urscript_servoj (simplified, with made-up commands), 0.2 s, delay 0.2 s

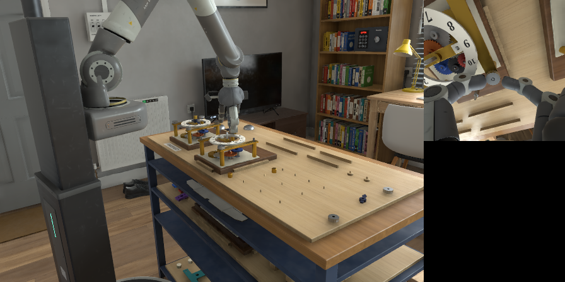R joints 23 31 14 118 -23 38 -63, 521 -94 107, 0 0 -100, 60 80 0, 25, tips 0 -25 158, 30 124 157, 0 22 160, -30 124 157. Torso joints 835. Base. Camera -375 -1000 461, 63 72 -30, 74 -67 -5
servoj([0.4086, 0.5365, 0.2420, 2.0606, -0.4014, 0.6563, -1.0996])
rq_move(214)
set_thumb([0.000, -0.025, 0.158])
set_index([0.030, 0.124, 0.157])
set_middle([0.000, 0.022, 0.160])
set_ring([-0.030, 0.124, 0.157])
set_torso([0.835])
set_base([0.000, 0.000, 0.0000])

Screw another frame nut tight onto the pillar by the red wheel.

servoj([0.4069, 0.5353, 0.2394, 2.0629, -0.3983, 0.6551, -1.0935])
rq_move(230)
set_thumb([0.000, -0.021, 0.158])
set_middle([0.000, 0.018, 0.160])
set_base([0.000, 0.000, -0.0003])
